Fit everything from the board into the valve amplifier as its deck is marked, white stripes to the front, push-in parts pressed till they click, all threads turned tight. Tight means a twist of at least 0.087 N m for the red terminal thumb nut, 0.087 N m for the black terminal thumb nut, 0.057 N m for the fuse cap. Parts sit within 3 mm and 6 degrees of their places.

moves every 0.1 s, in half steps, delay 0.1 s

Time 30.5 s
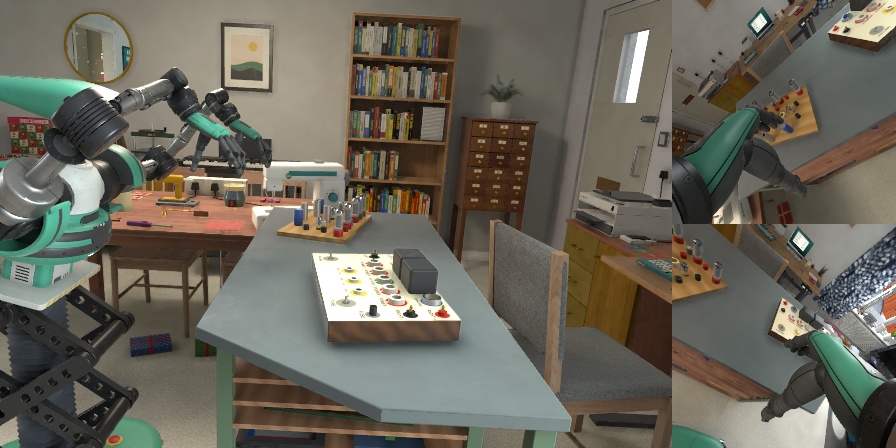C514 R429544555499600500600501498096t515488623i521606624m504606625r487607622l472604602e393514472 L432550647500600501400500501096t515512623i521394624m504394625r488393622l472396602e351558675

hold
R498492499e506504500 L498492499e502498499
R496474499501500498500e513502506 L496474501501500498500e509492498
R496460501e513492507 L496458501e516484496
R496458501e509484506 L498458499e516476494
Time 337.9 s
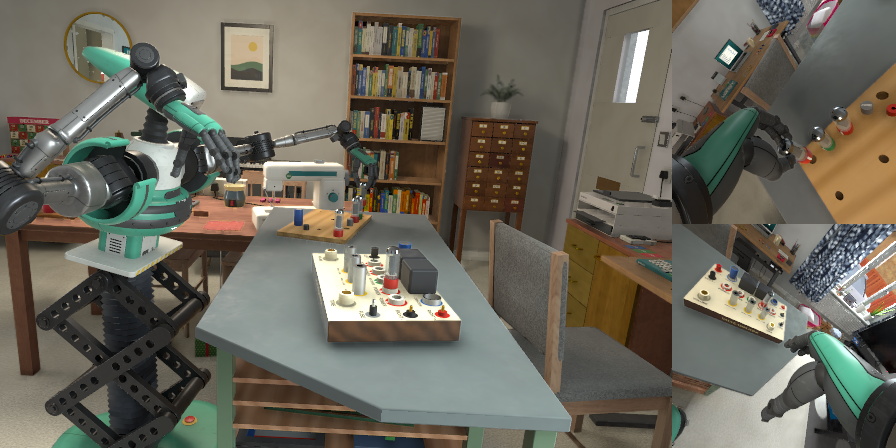C514 R439536485500600500599500485096t515488623i521606624m504606625r487607622l472604602e365544449 L528571708500600500412500548020t515471624i524435625m506436625r490460559l479460553e435541689

L500416444500496500500t503472489r500499498l500499499
L500438426500496500500
L499462410
L500484398r499499499l500499499
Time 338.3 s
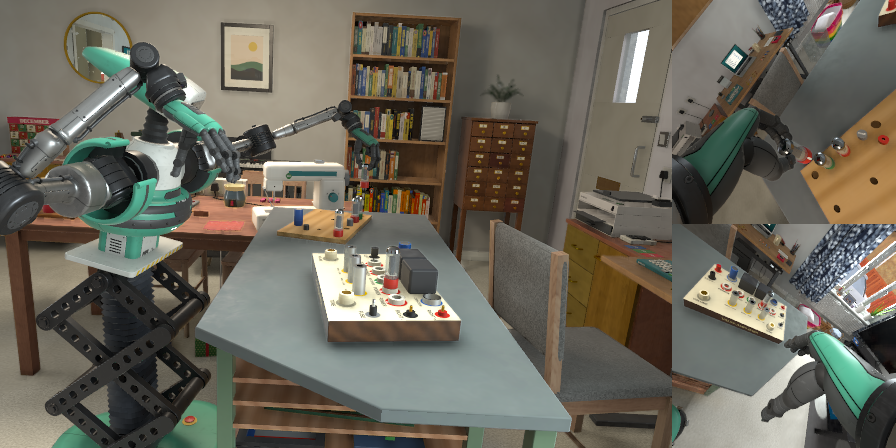C514 R439536485500600500599500485096t515488623i521606624m504606625r487607622l472604602e365544449 L529554696501600500411500545020t515471624i524435625m506436625r490458557l479460552e434536688

L500498392500500502500
L500504390500502502500e498502500
L500504390e502494496
L498502392498502500500
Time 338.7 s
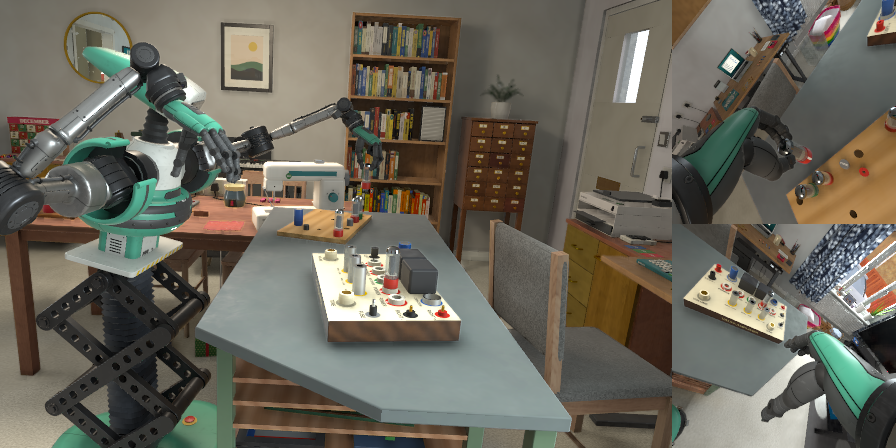C514 R439536485500600500599500485096t515488623i521606624m504606625r487607622l472604602e365544449 L529552674500600501411500545020t515471624i524435625m506436625r490458556l478459551e432537690

L498504392
L500504390500502500500
L500504390
L500504390498502500500e526490472
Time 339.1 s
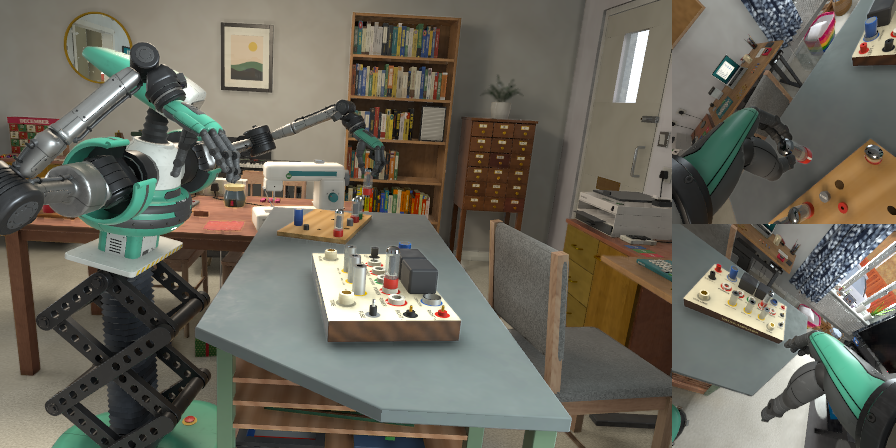C514 R439536485500600500599500485096t515488623i521606624m504606625r487607622l472604602e365544449 L529553650500600500411500546020t515471624i524435625m506436625r490458556l478459551e435536688

L500504392498502500500e528486470
L500502392500502500500e533486464
L500504392500502500500e533486460
L500504392
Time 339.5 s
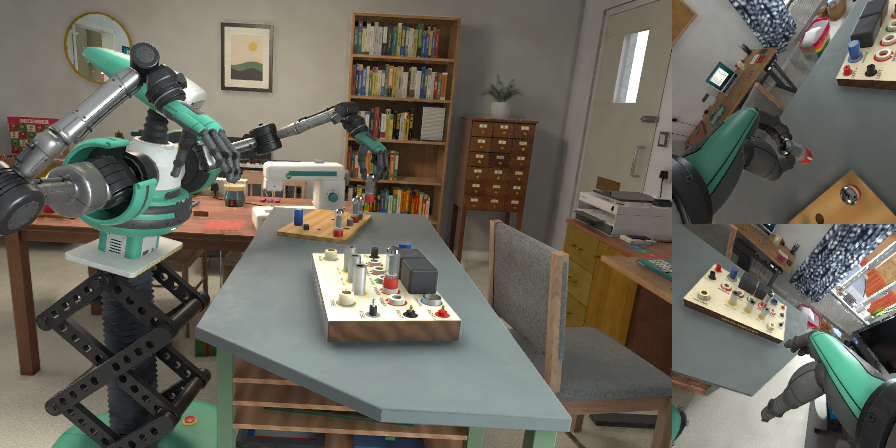C514 R439536485500600500599500485096t515488623i521606624m504606625r487607622l472604602e365544449 L529554627500600500412500547020t515471624i524435625m506436625r490458556l478459551e442534681

L498504392
L498504390
L500504390500502500500
L500504392e535486434
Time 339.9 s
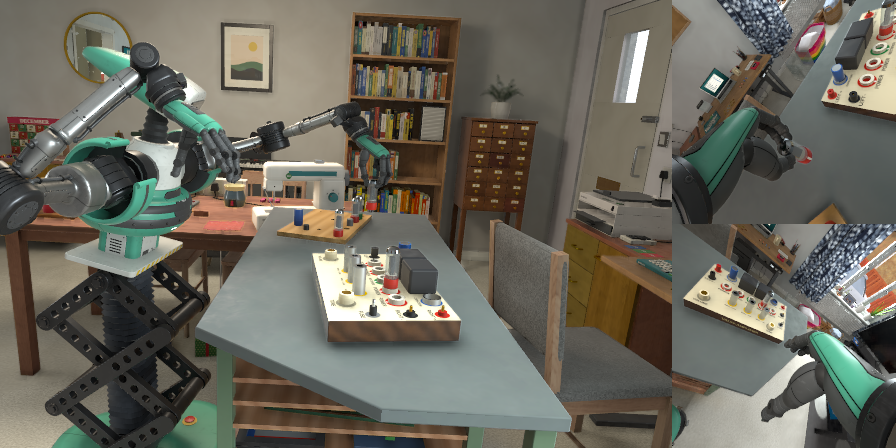C514 R439536485500600500599500485096t515488623i521606624m504606625r487607622l472604602e365544449 L529555603500600500412500548020t515471624i524435625m506436625r490458556l478459551e449531670

L500504392e529484430
L500502392e526484426
L500502392e524488420
L500504392e520490415
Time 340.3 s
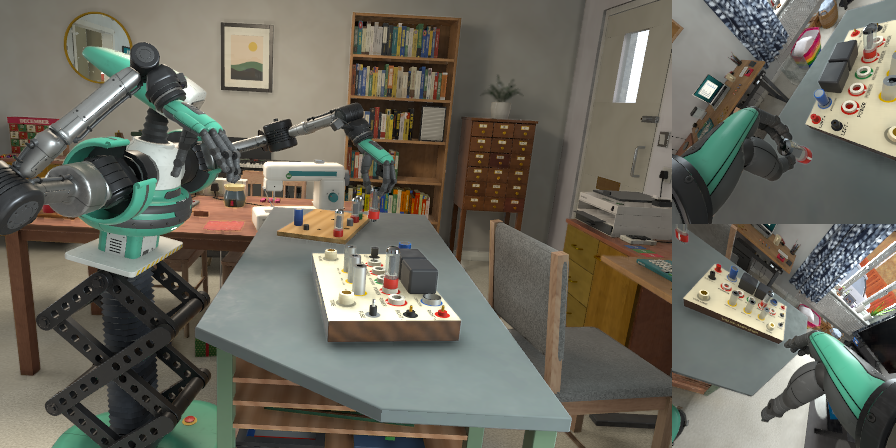C514 R439536485500600500599500485096t515488623i521606624m504606625r487607622l472604602e365544449 L530556579500600500413499548020t515471624i524435625m506436625r490458556l478459551e456528655

L500506390e515494409
L500506390e509496404
L500508392e504500398
L500512394e496506397
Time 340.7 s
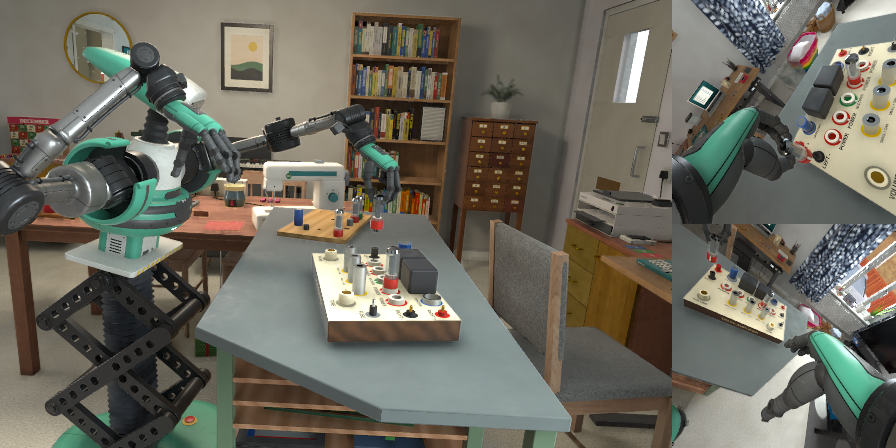C514 R439536485500600500599500485096t515488623i521606624m504606625r487607622l472604602e365544449 L530557556500600500413500549020t515471624i524435625m506436625r490458556l478459551e460526635

L498514396e490512391
L499522404e482518394
L500530422e479518412
L500532446
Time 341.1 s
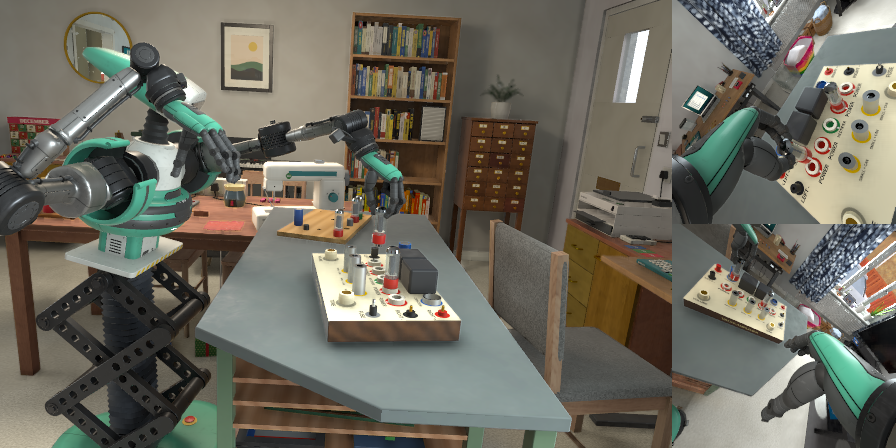C514 R439536485500600500599500485096t515488623i521606624m504606625r487607622l472604602e365544449 L530561534500600500413499549020t515471624i524435625m506436625r490458556l478459551e458529611

L502530474
L503524492498502500500
L502512500
hold
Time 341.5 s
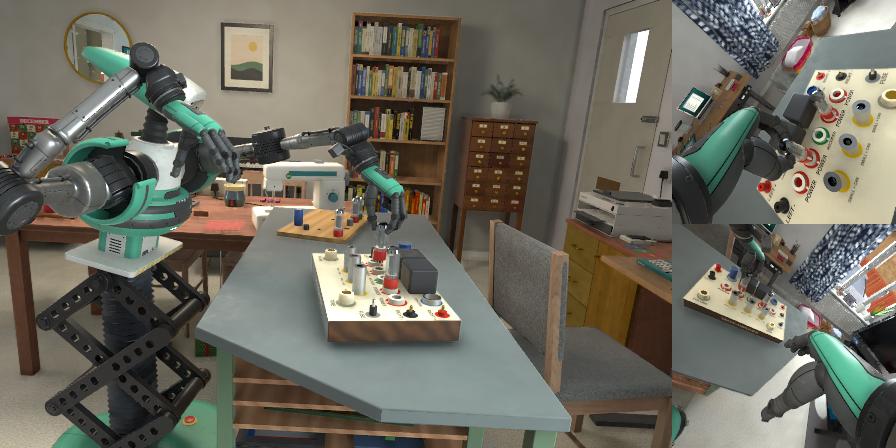C514 R439536485500600500599500485096t515488623i521606624m504606625r487607622l472604602e365544449 L530567526500600500413500549020t515471624i525435625m506437625r490458556l478459551e455532603

Li496517494m500511495r500499500
hold
L500500502500498498500
L500504504498498496500
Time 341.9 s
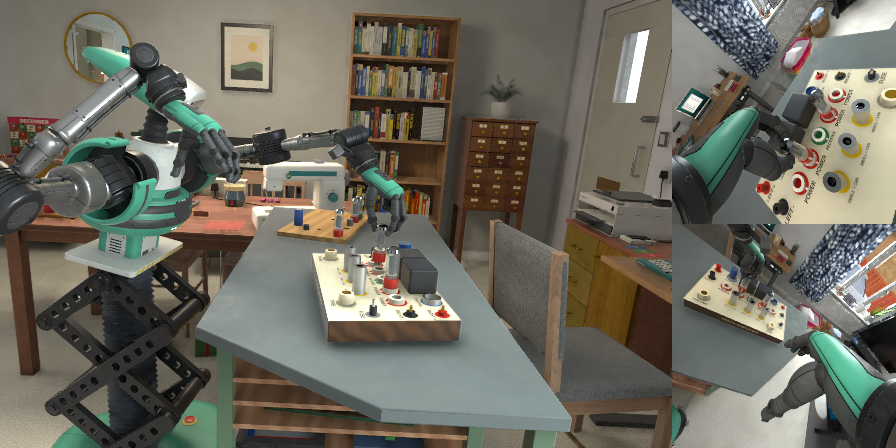C514 R439536485500600500599500485096t515488623i521606624m504606625r487607622l472604602e365544449 L530567526500600500413500549019t514470624i524435625m505438624r490457556l478459551e456533603

L500506506498500496500
L499506508498500496500
L500504506496500496500
L498502502
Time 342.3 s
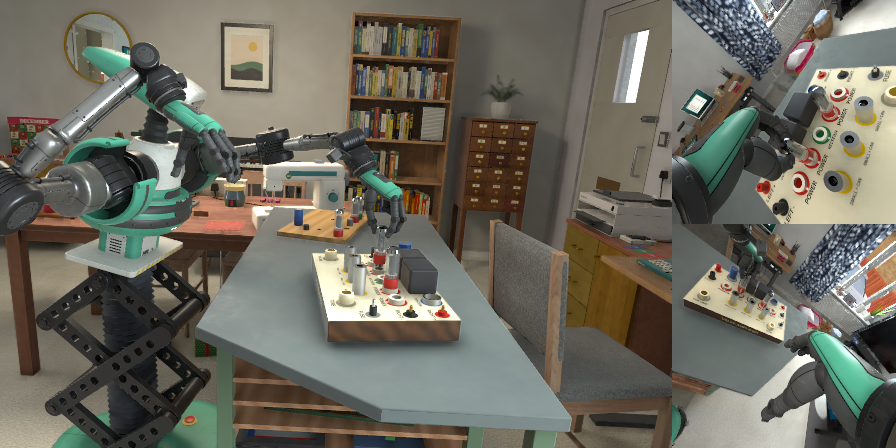C514 R439536485500600500599500485096t515488623i521606624m504606625r487607622l472604602e365544449 L531569527503600498413504549019t514470624i524435625m505438624r490457556l478459551e457532607

hold
hold
hold
L500500502
L500500502500504500500
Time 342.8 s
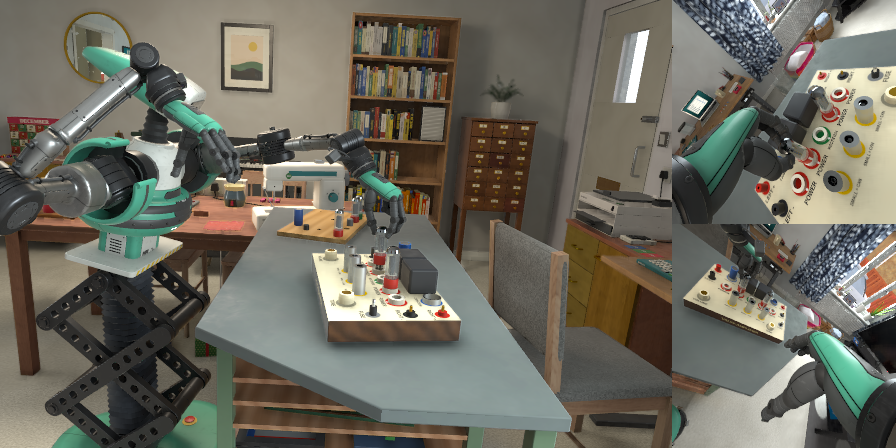C514 R439536485500600500599500485096t515488623i521606624m504606625r487607622l472604602e365544449 L530569527504600497413505549019t514470624i524435625m505438624r490457556l478459551e458533609

L500502502
L500506500500502500500
L500510500
L500510500
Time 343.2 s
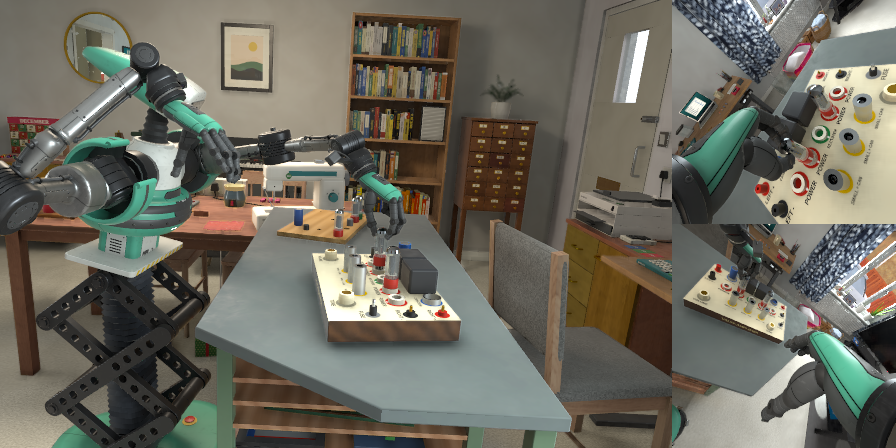C514 R439536485500600500599500485096t515488623i521606624m504606625r487607622l472604602e365544449 L530570527504600498414505551019t514470624i524435625m505438624r490457556l478459551e458533610

L500512502
L500516502
L500518500
L500520500
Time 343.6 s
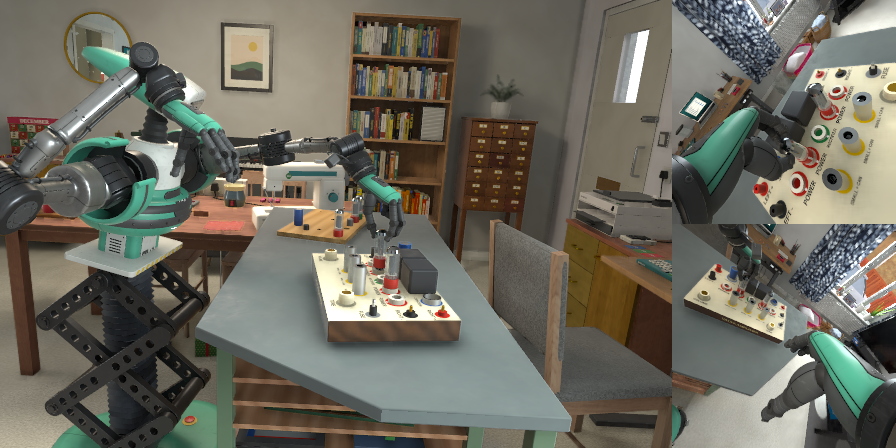C514 R439536485500600500599500485096t515488623i521606624m504606625r487607622l472604602e365544449 L530571527504600497414505550019t514470624i524435625m505438624r490457556l478459551e459534610

L498524500
L500528502
L500532502
L500534500i497515495m500512495
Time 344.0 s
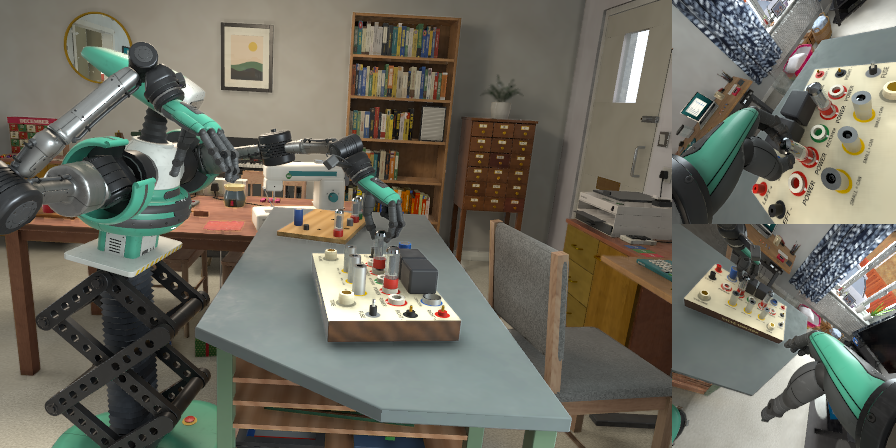C514 R439536485500600500599500485096t515488623i521606624m504606625r487607622l472604602e365544449 L530572528505600497414506550019t514470623i524435625m505437624r490457556l478459551e459534611

L500532500
L498534502
L504502500500500500500
L504502498502500502500
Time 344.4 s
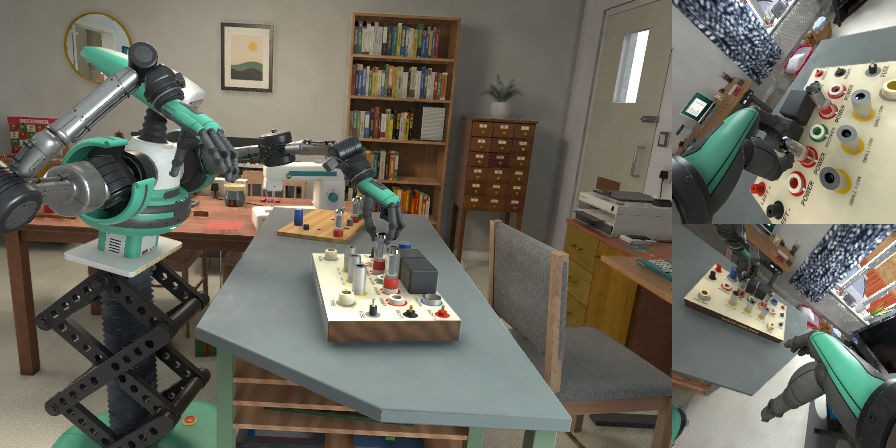C514 R439536485500600500599500485096t515488623i521606624m504606625r487607622l472604602e365544449 L530573527506600496414507550019t514468623i525433625m505436624r490457556l478459551e459535612

hold
hold
R500500500
hold
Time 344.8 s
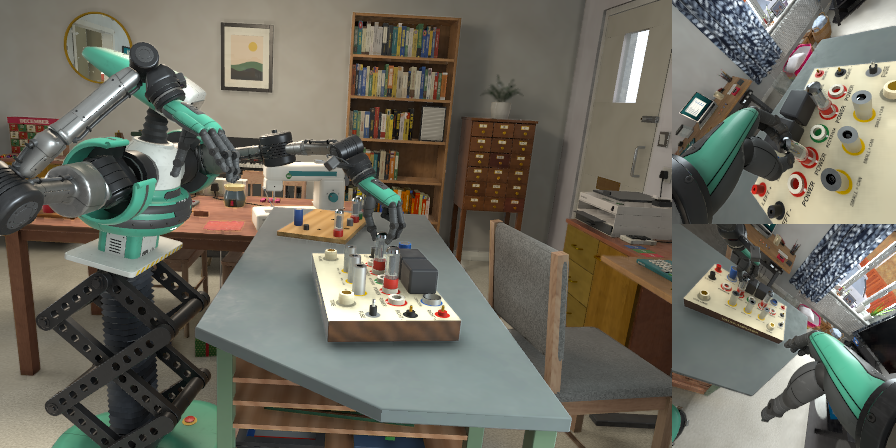C514 R439536485500600500599500485096t515488623i521606624m504606625r487607622l472604602e365544449 L530573527505600497414506550019t514469623i524433625m505437624r490457556l478459551e459535611

Lt504474490i497516495m501512495
L500502502502500502500t502487496i499508498m501506498
L500498502t499500500i500499500m499500500
L500496500t500501500m499499500
Lt500501500i499498500m500498500
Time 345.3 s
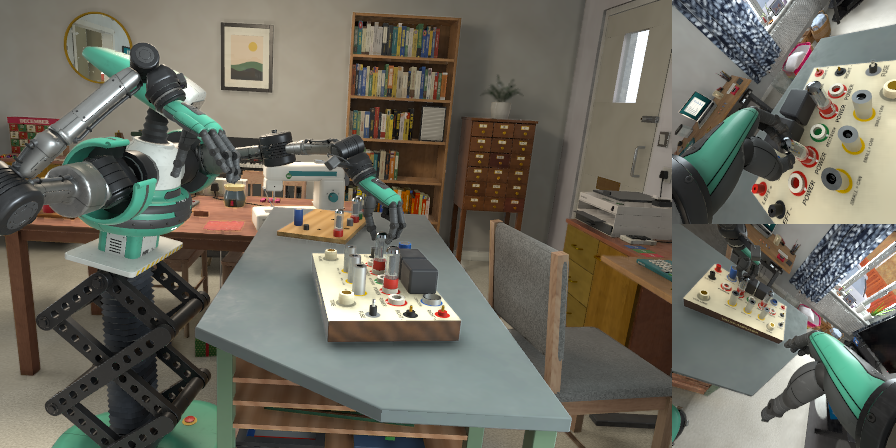C514 R439536485500600500599500485096t515488623i521606624m504606625r487607622l472604602e365544449 L530573527504600497414505551022t514471624i525432626m504436625r490457556l478459551e459535611

L500486500t500501500i500498500m500498500
L500470500t500502500i500497500m500497500
L498458504t500503500m500497500
L499452514502502500500t500502500i500501500m501499500r500501502l500501501
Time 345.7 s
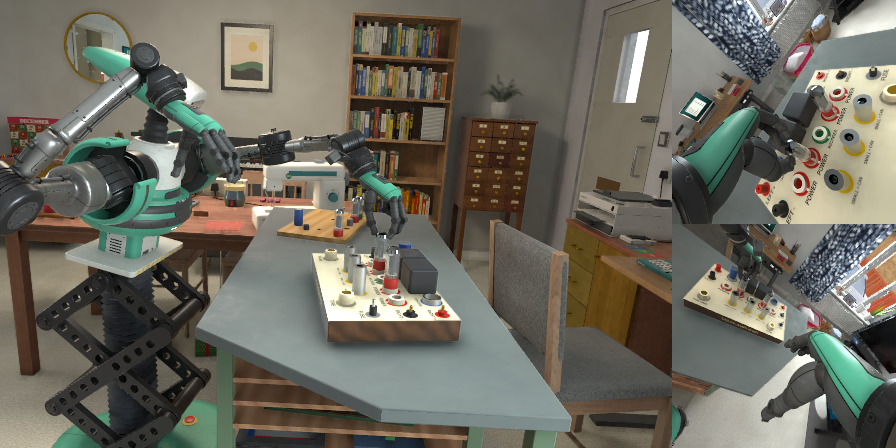C514 R439536485500600500599500485096t515488623i521606624m504606625r487607622l472604602e365544449 L530568527504600497414505551027t514473624i525429626m504433625r490457556l478459551e458534610

L497456534502506500500t500504500i499499500m501496500r500500504l501502505
L497466560500510500500t501504501i499499500r500501504l500501504
L495478586500512500500l500501503e514488599
L494486604500514502500m501499501r500503504l500500502e509494613
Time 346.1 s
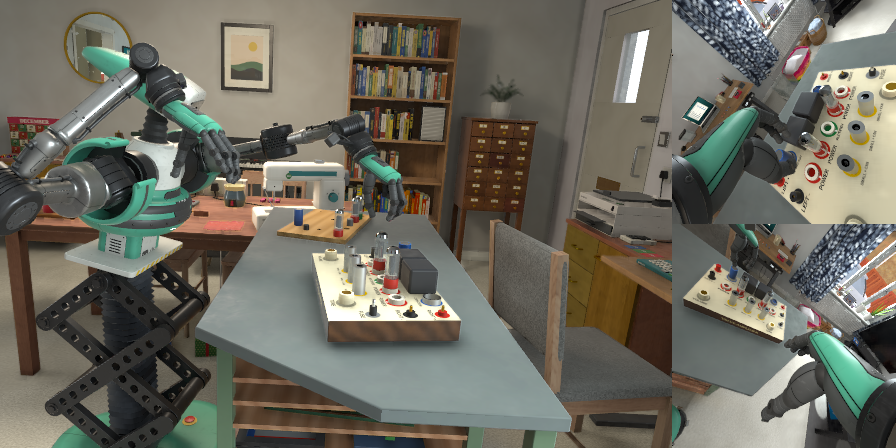C514 R439536484500600500599500485096t515488623i521606624m504606625r487607622l472604602e365544449 L530560536504600498417505555033t515477624i524428626m505429625r490458560l478460555e459530617

L493494612500516502500r500502504e503502615
L493500614502518502500m501500500r500501505l501500502
L493502614502518502500r500500502
L495506614502518502500r500500502l500500502
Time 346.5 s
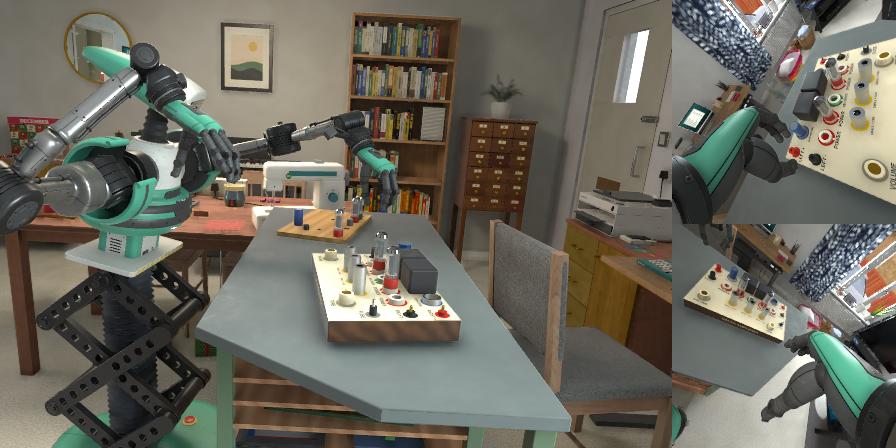C514 R439536485500600500599500485096t515488623i521606624m504606625r487607622l472604602e365544449 L528559560504600498424504564035t515478625i524428626m506429625r490460565l478461557e460530641

L495506614502518502500l500500502e477518589
L493506614502516502500e469516586
L493506614500516500500e468520580
L493506614500516502500e466522572
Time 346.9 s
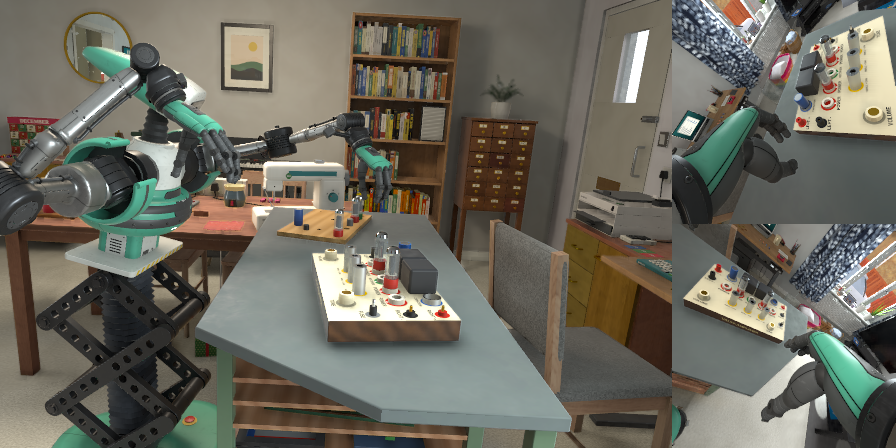C514 R439536485500600500599500485096t515488623i521606624m504606625r487607622l472604602e365544449 L527560584503600499432503573035t515478625i524428626m507429625r490460566l478461559e456534661

L493504614502514502500e465516562
L493506612502514502500
L495502612500514500500
L493510614502512502500
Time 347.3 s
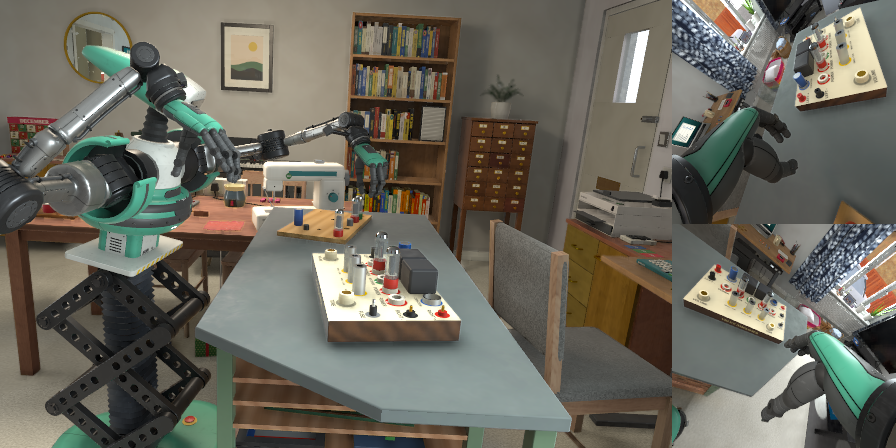C514 R439536485500600500599500485096t515488623i521606624m504606625r487607622l472604602e365543449 L526562609502600499440503580035t515478625i524428626m507429625r490460566l478461559e448538675

L495504612502512502500
L496506610502512502500
L493506612500510502500e468502532
L493506614500508500500
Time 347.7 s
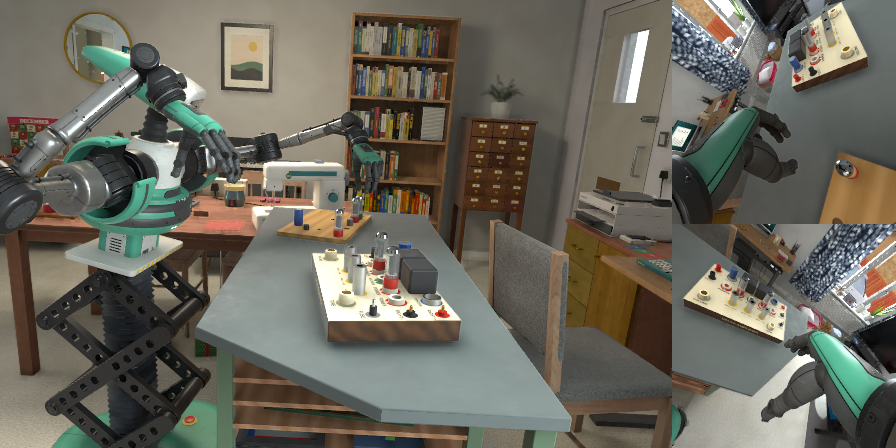C514 R439536485500600500599500485096t515488623i521606624m504606625r487607622l472604602e365544449 L524563633501600499448501585035t515478625i524428626m507429625r490460566l478461559e441542683

L495504614502508500500
L495504612502508502500
L494508608502508502500
L494512602502506500500
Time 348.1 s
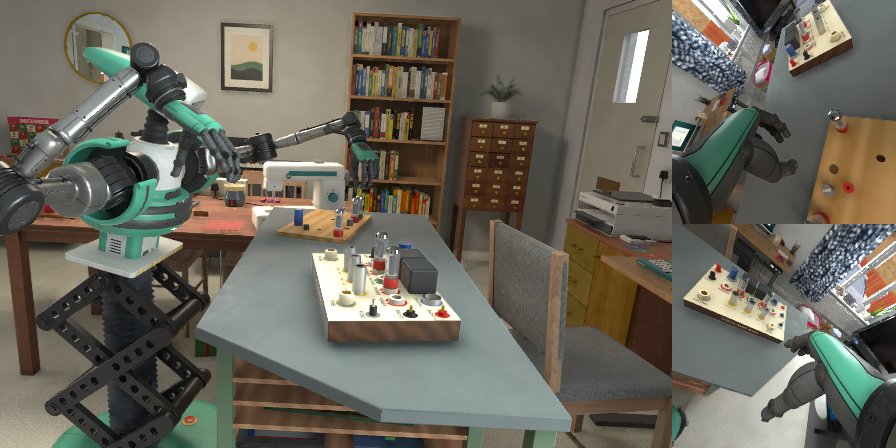C514 R439536485500600500599500485096t515488623i521606624m504606625r487607622l472604602e365544449 L523564657501600499453501588035t515478625i524428626m507429625r490460566l478461559e436543688

L495514590500514500500
L496516578502524500500
L499522564502532500500
L500530558502534500500
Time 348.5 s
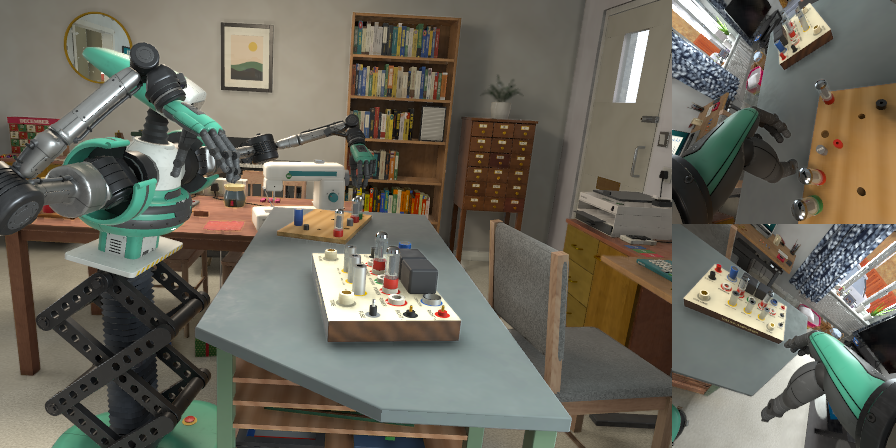C514 R439536485500600500599500485096t515488623i521606624m504606625r487607622l472604602e365544449 L521568676501600500465501594035t515478625i524428626m507429625r490460566l478461559e437543687

L499534540502526502500
L498532520502514500500
L498522506
L498510504
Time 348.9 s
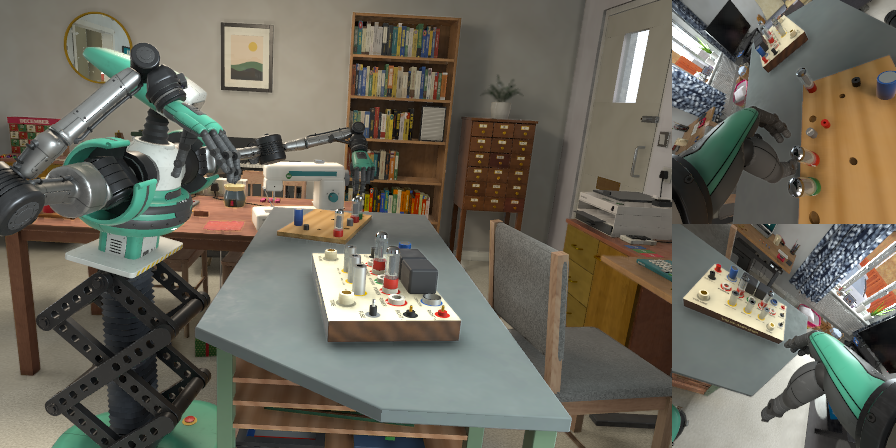C514 R440536485500600500599500485096t515488623i521606624m504606625r487607622l472604602e365544449 L521575683500600500480500598035t515478625i524428626m507429625r490460566l478461559e445542680

hold
hold
hold
hold
